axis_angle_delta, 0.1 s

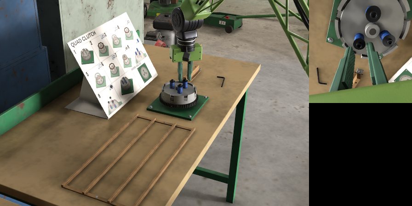R 934 -30 88, 0 0 -100, 32 95 0, 24. Base. Camera -247 809 765, 76 -45 -47, -51 -86 1

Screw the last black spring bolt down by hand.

position: -1.0 1.1 0.1; rotation: -0.52 -0.85 0.07 0.2
base: 0.0 0.0 -0.1
